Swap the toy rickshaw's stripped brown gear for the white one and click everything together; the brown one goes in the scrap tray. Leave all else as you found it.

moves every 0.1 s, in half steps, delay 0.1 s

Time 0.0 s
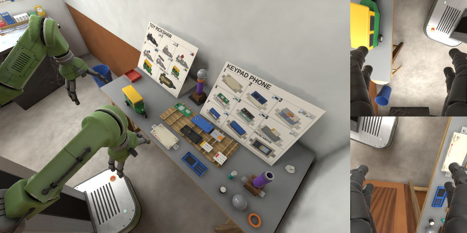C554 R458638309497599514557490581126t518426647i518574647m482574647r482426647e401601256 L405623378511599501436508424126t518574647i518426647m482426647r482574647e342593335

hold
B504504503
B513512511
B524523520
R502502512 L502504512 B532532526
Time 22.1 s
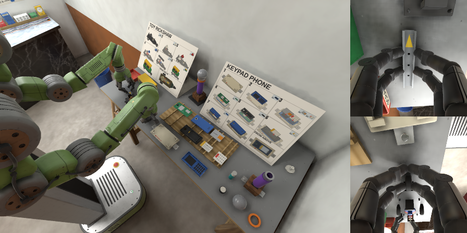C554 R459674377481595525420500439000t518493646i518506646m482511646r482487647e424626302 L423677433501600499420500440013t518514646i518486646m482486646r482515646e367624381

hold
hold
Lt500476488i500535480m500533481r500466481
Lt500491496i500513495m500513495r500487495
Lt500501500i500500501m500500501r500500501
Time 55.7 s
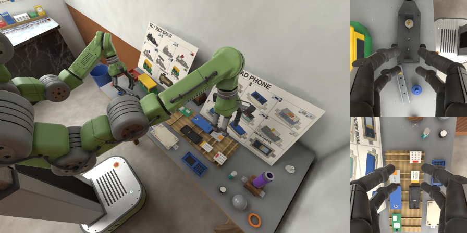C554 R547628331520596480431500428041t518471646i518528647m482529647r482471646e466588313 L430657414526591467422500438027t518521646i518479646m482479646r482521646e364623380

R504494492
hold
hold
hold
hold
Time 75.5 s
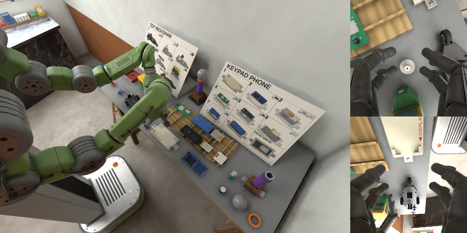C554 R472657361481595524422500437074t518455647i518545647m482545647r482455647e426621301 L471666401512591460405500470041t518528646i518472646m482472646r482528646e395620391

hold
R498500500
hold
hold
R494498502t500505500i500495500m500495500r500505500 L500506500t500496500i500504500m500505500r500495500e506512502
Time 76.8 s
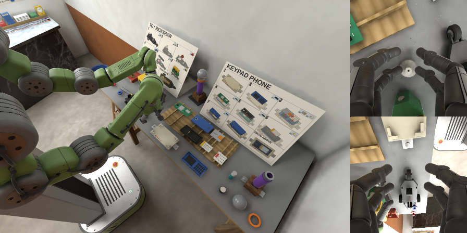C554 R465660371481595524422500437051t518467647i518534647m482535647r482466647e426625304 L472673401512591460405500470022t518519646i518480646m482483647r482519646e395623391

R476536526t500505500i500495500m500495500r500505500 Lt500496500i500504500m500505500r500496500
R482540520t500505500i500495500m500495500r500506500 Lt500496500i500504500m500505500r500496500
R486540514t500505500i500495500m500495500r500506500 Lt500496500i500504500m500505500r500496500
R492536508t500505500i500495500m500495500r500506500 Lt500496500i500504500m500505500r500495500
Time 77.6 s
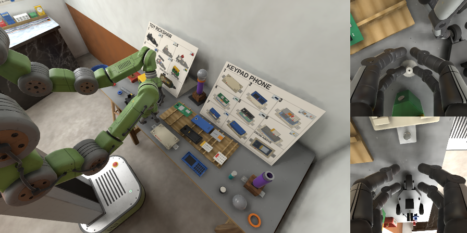C554 R460674377481595524422500437027t518480647i518522647m482523647r482479647e424632304 L471673401513591460405500470003t518508646i518490647m482488647r482515647e395623391

Rt500505500i500495500m500495500r500506500 L498480500i500505500r500500501
Rt500505500i500494500m500495500r500506500 L498474500t500499499i500503498m500503499r500497499
Rt500505500i500494500m500495500r500506500 L498470498t500498498i500504497m500505498r500495498
Rt500505500i500494500m500495500r500506500 L498480498m500505498r500495498
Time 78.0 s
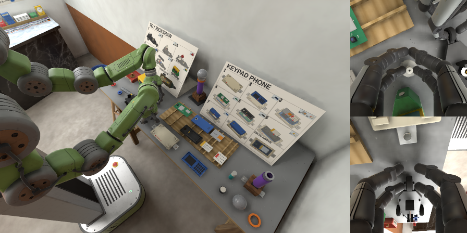C554 R460675377481595524422500437014t518486647i518516647m482517647r482486647e424633304 L471668401513591460405500470000t518506647i518493647m482489646r482515647e395622391

Rt500505500i500494500m500494500r500501500 Lt500496498i500505498m500506498r500494498
Rt500505500i500494500m500499500r500500499 Lt500497499
R498500498t500505500i500494500m500500499 L500498500t500497499
Rt500504500i500494500
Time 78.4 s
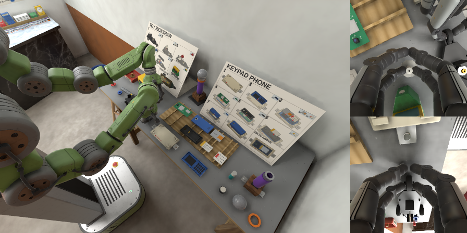C554 R459674377481595524422501437001t518493647i518509647m482515647r482486647e423633304 L471667401513591460405500470000t518506646i518493646m482490646r482514646e396621391

Rt500502499i500496498m500492498r500507498 Lr500495499
Rt500504497i500492495m500488496r500512496
Rt500502498i500496497m500493498r500507498 L496494498
Rt500503498i500496498m500494498r500507498 L490478500500498500500
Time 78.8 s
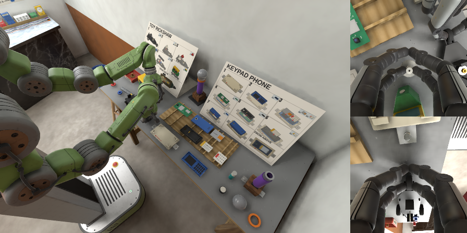C554 R459674377481595524422501437000t518494646i518506646m482512646r482488646e423633304 L471667401513591460405500470000t518506646i518493646m482490646r482514646e396621391

Rt500503499 L478462502500494500500
L452456506500486500500
L426460508500478500500
L410470512500474500500
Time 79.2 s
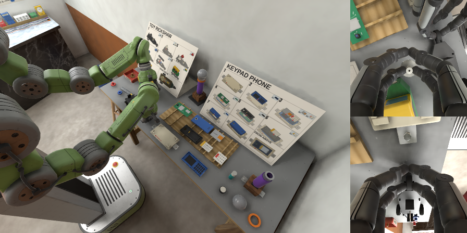C554 R460674377481595525422500437000t518494646i518507646m482512646r482489647e423633304 L465659402516591461407501463000t518506646i518493646m482490646r482514647e391621390

L404482512500472502500
L404492512500472502500
L410498510498474502500
L426504508498478502500
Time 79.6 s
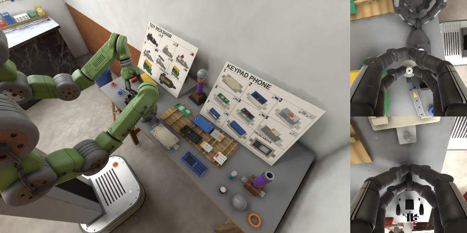C554 R459674377481595525422501437000t518494646i518507646m482512646r482488647e424633304 L445656405524591466416502445000t518506646i518493646m482490646r482514647e375626385

L448508506498484502500t500498499i500504498
L472510502
Rt500502499 L490510500
hold
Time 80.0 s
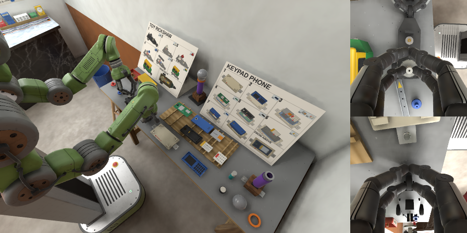C554 R459674377481595525422501437000t518494646i518507646m482512646r482488647e424633304 L436657406527590467422501437000t518506646i518493646m482490646r482514647e365629380

L500502500
Ri500497499
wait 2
Ri500496498 L500504498
L500508498
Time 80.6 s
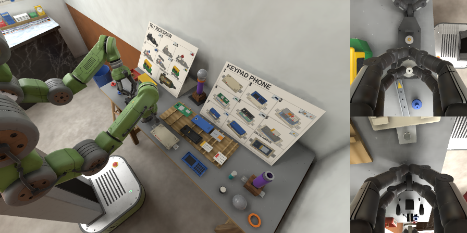C554 R459674377481595524422501437000t518494646i518507646m482512646r482489647e424633304 L436658406527591467422500438000t518506646i518493646m482490646r482514647e365629380

L498508498
L498508498
L498508500
L500508500
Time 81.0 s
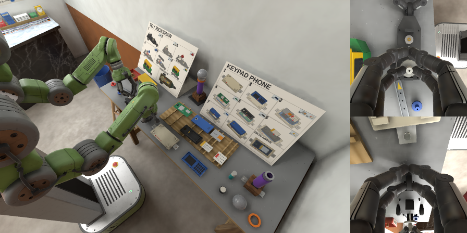C554 R459674377481595524422501437000t518494646i518507646m482512646r482489647e424633304 L436660406526591467422500438000t518506646i518493646m482490646r482514647e365630380

hold
hold
hold
hold
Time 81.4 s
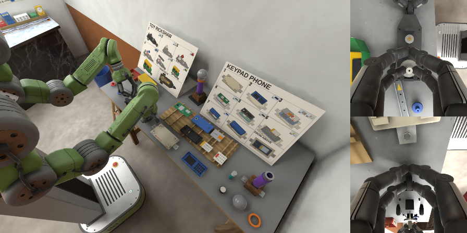C554 R459674377481595524422501437000t518494646i518507646m482512646r482489647e424633304 L437661406526591467422500438000t518506646i518493646m482490646r482514647e365631380

hold
L498508498
L498518498
L500522500
L500522500
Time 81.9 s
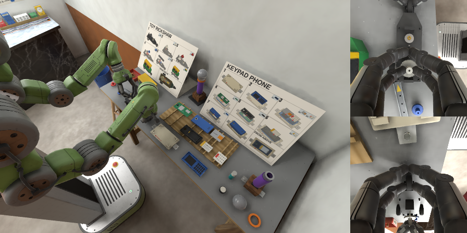C554 R459674377481595524422501437000t518494646i518507646m482512646r482489647e424633304 L436664406526591467422500438000t518506646i518493646m482490646r482514647e365632380

Ri500497499 L498520498t500498499
L498514498
hold
hold
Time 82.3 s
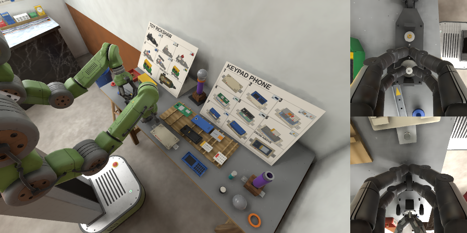C554 R459674377481595524422501437000t518494646i518507646m482512646r482489647e424633304 L437667406526591467422500438000t518506646i518493646m482490646r482513646e364633379

hold
Lt500500499i500501499m500503498r500497498
Lt500510501i500491501m500495500r500504500
Lt500520501i500481501m500485500r500512500
L496498502500498500500t500521501i500479501m500483501r500514501
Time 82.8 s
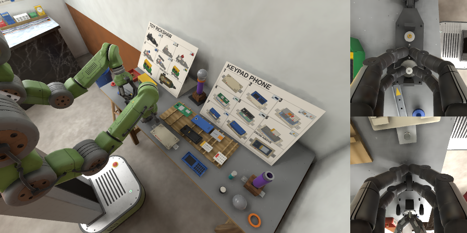C554 R459674377481595524422501437000t518494646i518507646m482512646r482489647e424633304 L437667406526591467422500438001t518509646i518492646m482488646r482514646e364634379

L486488512502494500500r500511500
L472480526502488500500
L454478546502478502500t500501500
L436484564500470502500t500499500i500500499e478488500
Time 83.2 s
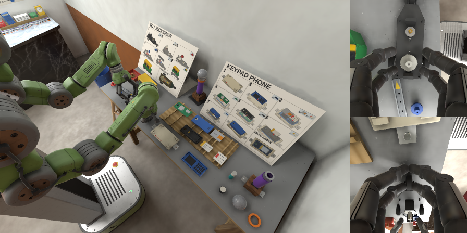C554 R460674377481595525422501437000t518494646i518507646m482512646r482489647e424633304 L434665409528591469425501434042t518529647i518472647m482472647r482528646e363633379

Re500496500 L428490572500468502500i500501500e478488498
L426496576502468502500
Ri500496498 L424500576502466502500
L424500576500466500500
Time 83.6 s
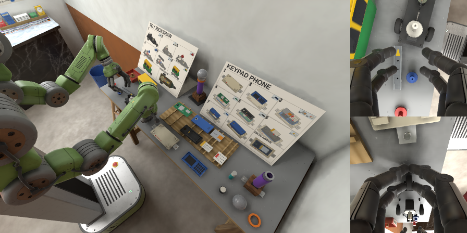C554 R459674377481595524422501437000t518494646i518507646m482512646r482489647e424632304 L420663424534591476441500419041t518529647i518472647m482472647r482528646e359631379

L426504574500466500500
L430508572500468500500
L446512556500474500500
L464516538500482500500
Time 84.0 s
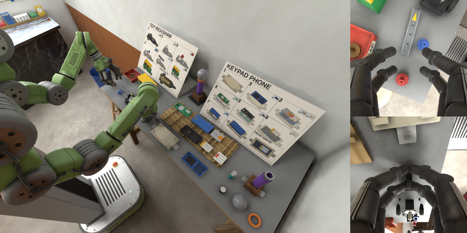C554 R459674377481595525422501437000t518494646i518507646m482512646r482489647e424632304 L405664440539591484462500407041t518528647i518472647m482472647r482528646e356632382

L482510518
hold
hold
hold
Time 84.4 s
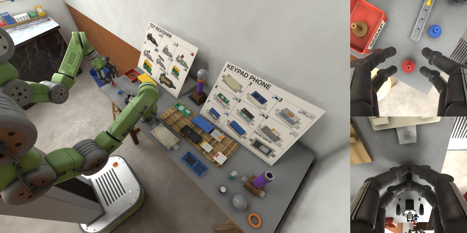C554 R460674377481595524422501437000t518494646i518507646m482512646r482489647e424632304 L400666446540591487470500405041t518528647i518472647m482472647r482528646e355633383

hold
hold
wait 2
L500506498t500494500i500505500m500506500r500495500
L500512498
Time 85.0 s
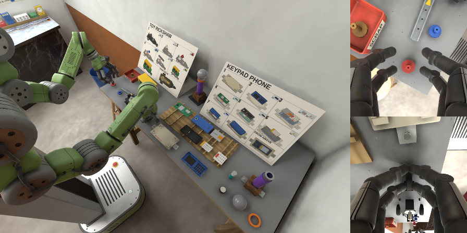C554 R460674377481595524422501437000t518494646i518507646m482512646r482489647e424632304 L400666446540591487470500405040t518528647i518472647m482472647r482528646e355633383

L500520498t500494500i500505500m500506500
Ri500497499 L500524498t500494500i500505500m500506500r500496501
L500522498t500494500i500505500m500506500r500496501
L498516498t500494500i500505500m500506500r500495500
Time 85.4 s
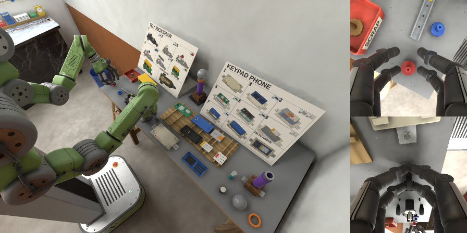C554 R460674377481595524422501437000t518494646i518507646m482512646r482489647e424632304 L400671445540591487470500405025t518520647i518479647m482480647r482523647e355635382

L498508498t500494500i500505500m500506500r500494500
Lt500494500i500505500m500506500r500494500
Lt500494500i500506500m500506500r500494500
Lt500494500i500506500m500506500r500494500
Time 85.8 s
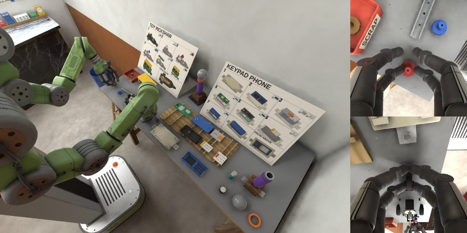C554 R459674377481595524422501437000t518494646i518507646m482512646r482489647e424632304 L400672445540591487470500405011t518512647i518484647m482487647r482516647e355635382

Lt500494500i500506500m500506500r500494500
Lt500495499i500506499m500501499r500498499
Li500506500m500501499r500499499
L500496498i500505500
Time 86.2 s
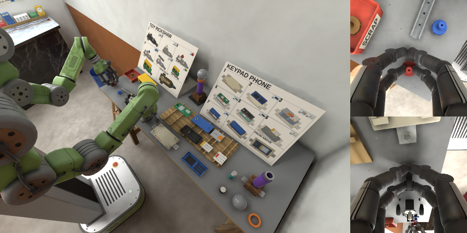C554 R459674377481595524422501437000t518494646i518507646m482512646r482489647e424632304 L400672445540591487470500405000t518505647i518491647m482489648r482514648e355635382

L500488500t500496498i500506497m500510497r500491497
L500480500i500504497m500509497
L500474498
Ri500496498 L498470498
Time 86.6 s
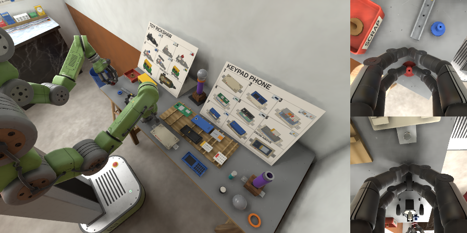C554 R460674377481595524422501437000t518494646i518507646m482512646r482489647e424632304 L400670446540591487470500405000t518505646i518492646m482490647r482513647e355635382

L498480498
L500492498t500497499
L500498498500500498500
hold
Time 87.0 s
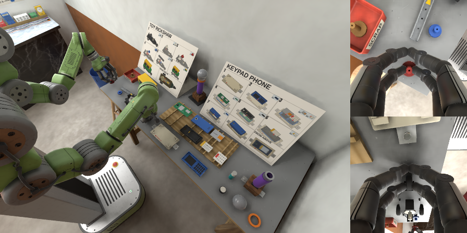C554 R459674377481595524422501437000t518494646i518507646m482512646r482489647e424632304 L400666445540591487470500405000t518504646i518492646m482490647r482513647e355633383

hold
L506478492500502502500
L516458480500506502500
L536450460502514502500
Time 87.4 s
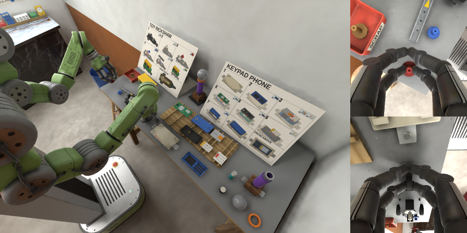C554 R459674377481595524422501437000t518494646i518507646m482512646r482489647e424632304 L401664445540591487469500405000t518504646i518492646m482490647r482513647e355633383

L552456442502522502500
L564466432500528502500
L568476426500530500500i500504498
L570484424500530500500
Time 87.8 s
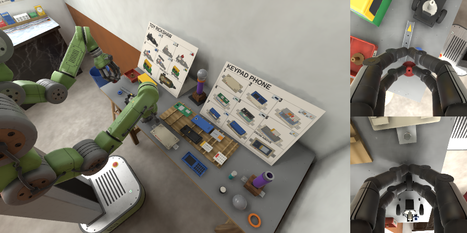C554 R459674377481595524422501437000t518494646i518507646m482512646r482489647e424632304 L412656432536591482454501411000t518504646i518492646m482490647r482513647e357629381

L570490424500530500500
L572494422498530498500
L570496422498530498500
L570500426498528498500
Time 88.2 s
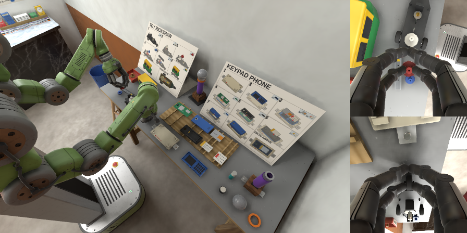C554 R460674377481595524422501437000t518494646i518507646m482512646r482489647e424632304 L427654416531592475436501423000t518504646i518492646m482490647r482513647e361628379

L566506430496528498500
L552512444496522496500t500498498
Ri500497499 L534516462498514496500
L516514482t500498499
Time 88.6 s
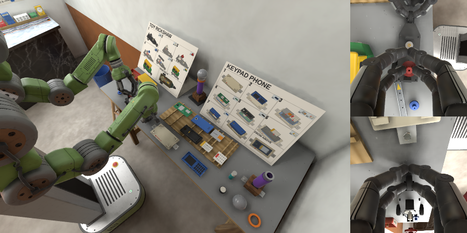C554 R460674377481595524422501437000t518494646i518507646m482512646r482489647e424632304 L439656403527591468423500436000t518505646i518492646m482490647r482513647e366630380

L504508494500502498500
L498504498
L498502498i500503499
hold
